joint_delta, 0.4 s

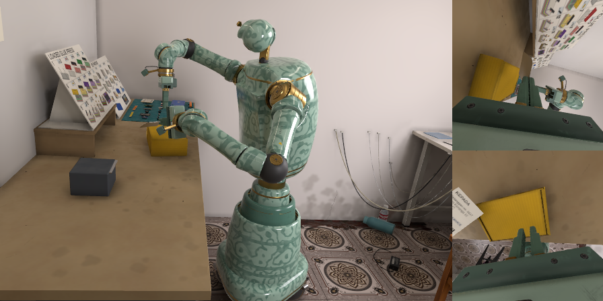R joints 125 35 -102 106 -97 95 -141, 482 -112 162, -1 14 -99, 0 -99 -14, 12. L joints 45 51 -32 119 -95 47 -134, 519 112 156, 38 -89 -24, 8 -22 97, 0. Torso joints 238. Base. Camera 681 1431 528, -28 -90 -33, -96 27 9

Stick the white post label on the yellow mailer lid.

L587392405428548619358499 B500500500
